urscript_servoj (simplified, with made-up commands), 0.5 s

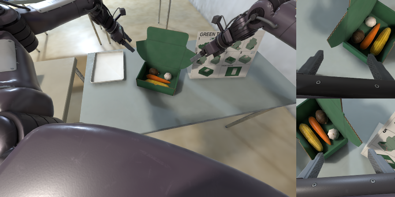R joints 100 29 -97 69 -61 16 80, 665 -77 1050, 27 42 -87, 84 -55 -1, 90. L joints 104 51 -112 65 -54 35 58, 662 315 1030, 31 -49 -81, -84 -54 0, 90. Torso joints 746. Base. Camera 120 23 1440, 47 16 -87, 32 -95 0
right: servoj([1.7454, 0.4990, -1.6982, 1.2113, -1.0635, 0.2852, 1.3961])
right: rq_move(46)
left: servoj([1.8188, 0.8934, -1.9478, 1.1291, -0.9369, 0.6147, 1.0172])
left: rq_move(46)
set_torso([0.746])
set_base([0.000, 0.000, 0.0000])

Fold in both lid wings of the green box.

right: servoj([1.6513, 0.4037, -1.7186, 1.1024, -0.9817, 0.2489, 1.3739])
left: servoj([1.7155, 0.8073, -1.9620, 1.0772, -0.8040, 0.5884, 1.0769])
set_base([0.000, 0.000, -0.0001])
